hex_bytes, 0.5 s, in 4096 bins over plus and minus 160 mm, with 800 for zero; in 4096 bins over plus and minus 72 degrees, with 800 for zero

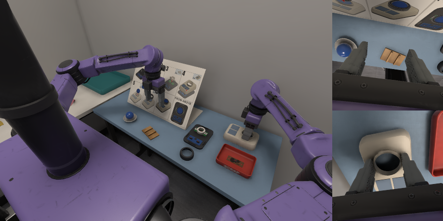R 345 499 479, 0 100 0, -61 0 -79, 51. L -63 417 623, 0 100 0, 79 0 -61, 72. Base. Camera 1348, -1 61 79, 100 2 0

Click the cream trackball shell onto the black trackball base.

48598A6108048033F295C8008008008008008003B6800800800
